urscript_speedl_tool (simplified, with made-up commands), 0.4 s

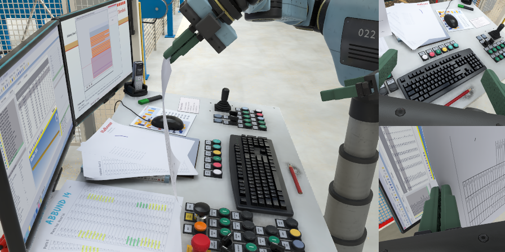R -37 197 735, -74 67 3, 67 74 2, 1. L 312 278 751, -69 40 61, 68 6 73, 110. Camera 578, 0 43 90, 100 1 0

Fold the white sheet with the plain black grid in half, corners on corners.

right: speedl(in_tool([-0.006, -0.004, 0.005, 0.00, 0.01, 0.16]), a=5)
right: rq_move(255)
left: speedl(in_tool([0.000, 0.000, 0.000, 0.00, 0.00, 0.00]), a=5)
left: rq_move(0)
